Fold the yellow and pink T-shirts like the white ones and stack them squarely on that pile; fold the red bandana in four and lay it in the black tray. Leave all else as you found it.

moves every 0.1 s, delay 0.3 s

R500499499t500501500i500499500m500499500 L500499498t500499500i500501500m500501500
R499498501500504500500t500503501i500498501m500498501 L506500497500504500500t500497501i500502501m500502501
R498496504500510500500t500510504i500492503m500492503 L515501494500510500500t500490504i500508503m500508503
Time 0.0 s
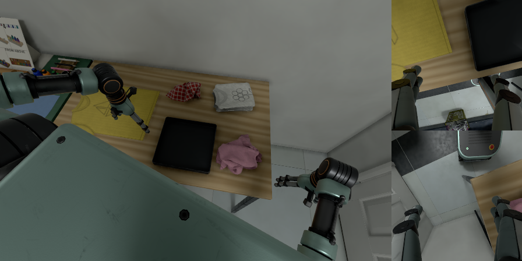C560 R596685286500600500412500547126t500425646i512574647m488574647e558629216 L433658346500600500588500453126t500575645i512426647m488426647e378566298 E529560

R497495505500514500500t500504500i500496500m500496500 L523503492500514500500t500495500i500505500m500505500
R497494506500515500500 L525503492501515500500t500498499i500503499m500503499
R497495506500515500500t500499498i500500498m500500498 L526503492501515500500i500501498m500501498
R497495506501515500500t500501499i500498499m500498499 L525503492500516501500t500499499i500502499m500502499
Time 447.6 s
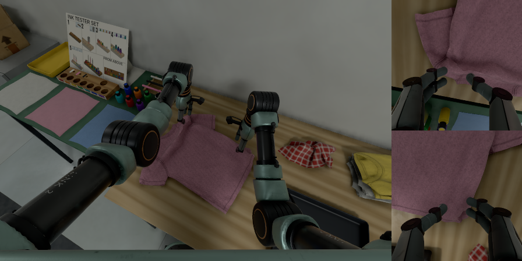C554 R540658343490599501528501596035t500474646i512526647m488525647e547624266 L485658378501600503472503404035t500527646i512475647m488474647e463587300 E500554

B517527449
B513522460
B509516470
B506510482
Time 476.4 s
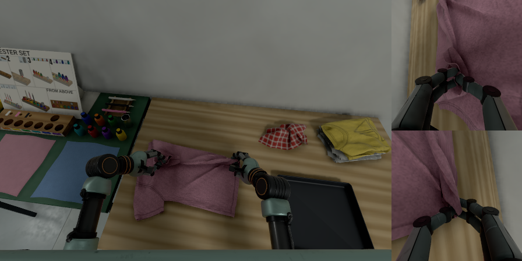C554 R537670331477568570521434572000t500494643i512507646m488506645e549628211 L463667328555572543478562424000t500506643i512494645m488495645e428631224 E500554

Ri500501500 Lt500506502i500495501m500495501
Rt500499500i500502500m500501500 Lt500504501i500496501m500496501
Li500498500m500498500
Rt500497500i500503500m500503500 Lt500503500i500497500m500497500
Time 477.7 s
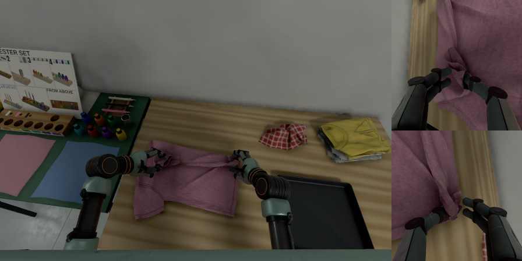C554 R537670331477568570521434572022t500480645i512519646m488519647e549628211 L463667328555572543478562424020t500519646i512482647m488482647e428631224 E500554

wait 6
R499499495498499500500 L499499496t500501500i500499500m500499500
R498498491495499500500m500501500 L497499492499500500500i500498500
R497498489493499501500 L495498490m500499500
R497498489493499501500t500499500i500501500 L495497490t500501500m500499500
R498498490493499501500 L494496490m500499500
R499498491493499501500m500501500 L494496490501500500500t500501500i500499500m500498500
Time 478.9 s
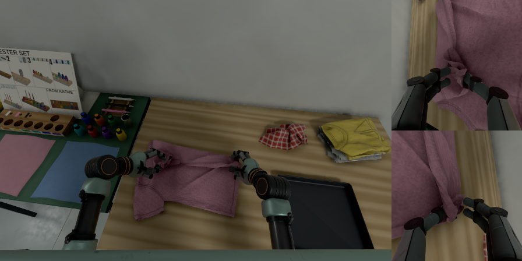C554 R537670330476570567520436574024t500479645i512520646m488520647e548628211 L462667327555572542478561424023t500521646i512481647m488481647e427630223 E500554

R500496492493499501500 L494495491m500499500
R501495492493500501500 L493494491501500500500t500501500i500499500m500499500
R503492492492501500500 L492491490501500501500
R504489492493502499500t500499500i500501500m500501500 L492488491t500501500i500499500m500499500
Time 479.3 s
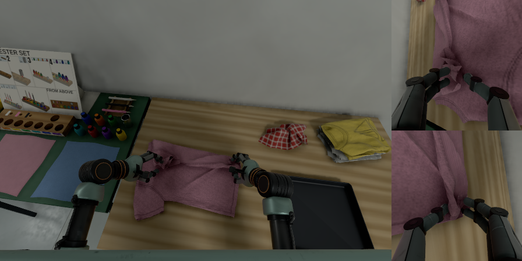C554 R536669326474576560520443580026t500478645i512521646m488521647e548628211 L460667323555572542478561424025t500522646i512479647m488480647e423629219 E500554

R507485492493502499500 L491484491
R509481491493503498500t500499500i500502500 L489481491501499500500t500501500i500499500m500499500
R511478492493504497500t500499500i500501500 L489478491
R512476492493504497500t500499500i500501500m500501500 L489476490500500500500m500499500
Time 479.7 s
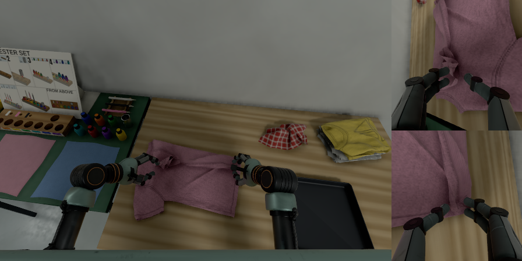C554 R537667322475582551521453586027t500478645i512521646m488521647e548628213 L456663319554572543477562425027t500523646i512478647m488479647e417627215 E500554

R513474493493504496500 L488474491499501500500
R514474494493504496500 L488474492499501499500
R509483496495503498500 L493483495499501499500
hold
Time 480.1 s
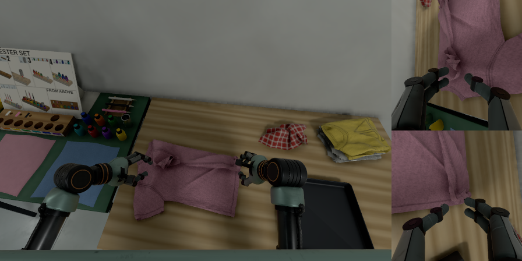C554 R541658319480587544524461589029t500477645i512522647m488522647e549629217 L452654316554572544478562425029t500523646i512478647m488478647e403621213 E500554

hold
hold
hold
hold
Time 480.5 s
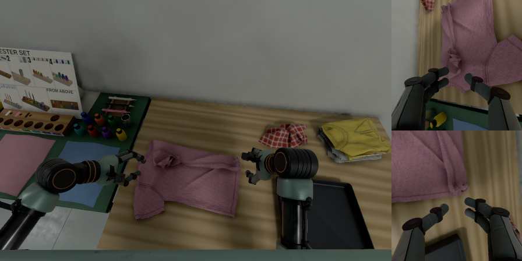C554 R545651317485591539527466590030t500476645i512523647m488523647e551630222 L449648314555572542477561424029t500523646i512478647m488477647e390612215 E500554

hold
L501500500
hold
hold
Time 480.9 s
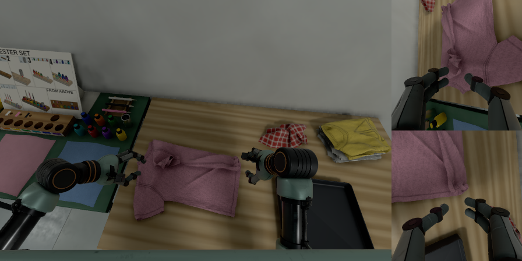C554 R545651317485591538527466590030t500476645i512523647m488523647e550630222 L449647314555572542477561424029t500523646i512478647m488477647e389612215 E500554

hold
R498500507497500501500t500502500i500499500m500498500 L508501508498497503500t500497499i500502499m500502499
R496501515494500502500t500508498i500494499m500493498 L516504517495494505500t500493498i500505499m500505499
R496502520493500502500t500503499i500498499m500497499 L521504522493493505500t500497499i500502499m500502499
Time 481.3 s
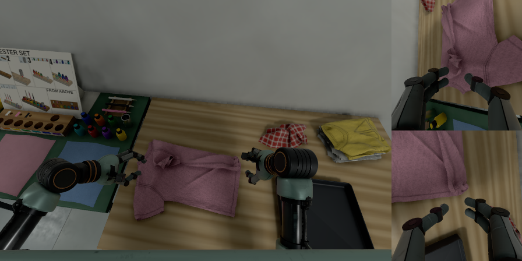C554 R545651317485591539527466590030t500476645i512523647m488523647e550630222 L449648314555572542477561424029t500523646i512478647m488477647e390613215 E500554

R497504523492500502500t500509497i500493498m500493498 L523506525490494505500t500492497i500506498m500506498
R494505526491500502500t500501500i500499500m500499500 L525508529486495504500t500499500i500502500m500501500
R493506526491501502500t500507498i500494499m500494499 L526509530484497502500t500493498i500506499m500506499
R493507524492501502500t500499502i500499501m500499501 L526510528484500501500t500501502i500501501m500501501
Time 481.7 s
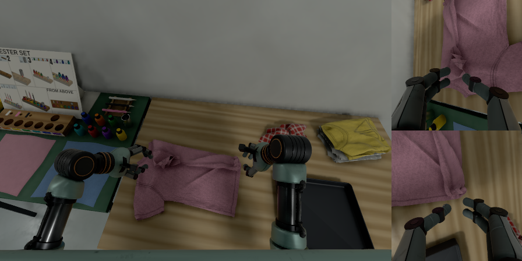C554 R543652323483593531527474593021t500481644i512519646m488519646e550631231 L454650321547578540480554418021t500519645i512481646m488480646e411626221 E500554

R494508521493500501500t500500502i500498501m500498501 L523511525485503500500t500499502i500502501m500502501
R494509518493500501500t500498502i500501501m500501501 L520511522487505500500t500503501i500499501m500498501
R494510515493500500500t500508497i500494498m500494498 L517511519488505500500t500493497i500506498m500506498
R496510512494500500500t500503499i500498499m500498499 L514512515490505500500t500499500i500502500m500503500
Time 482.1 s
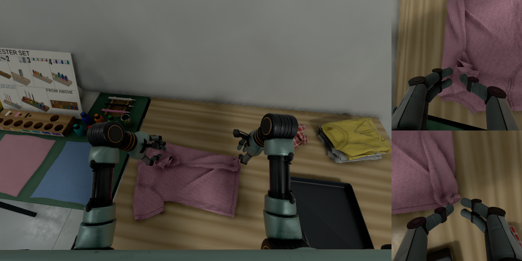C554 R540656333481596519529487595013t500485644i512515646m488515646e550630247 L465654333545586523481534408013t500515644i512485646m488484646e438631242 E500554

R496512508494500500500t500510497i500493498m500493498 L511513512491505500500t500494499i500504499m500504499
R497513505495500500500t500497502i500500502m500501502 L509515509493504501500t500488495i500509497m500509497
R497516503497500500500t500502500i500498500m500498500 L507516505496502501500t500502501i500498501m500498501
R498519501t500495503i500502502m500503502 L505518503t500499500i500502500m500502500
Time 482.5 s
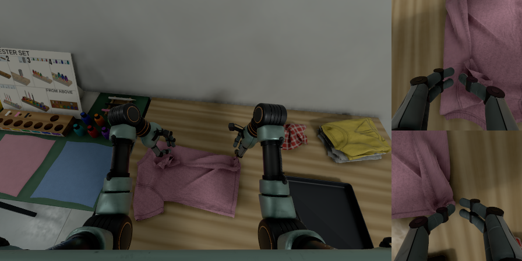C554 R538660339480598510528496596007t500489643i512513645m488512645e550628257 L471659339546589506475520405008t500512643i512488645m488487645e445627259 E500554

R499518500m500502501 L503516502501500500500t500508504i500495503m500496503
R499513499501500500500t500496501 L502512501502499500500i500497501
R500506496t500498500 L501506498m500498501
R501501492 L501502494m500499500
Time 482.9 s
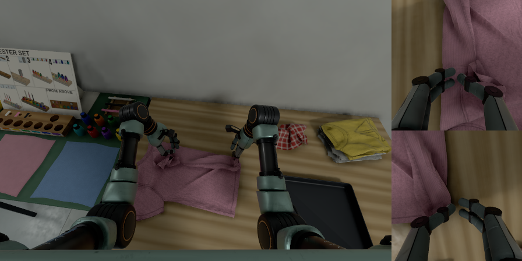C554 R537667341480598505528501596005t500489644i512511646m488511646e549627260 L474666342545589497471512405003t500509643i512490645m488489645e447624264 E500554

R502499488 L500499491
R503499484 L499499488
R504499482 L498499486
R504499482 L498499485
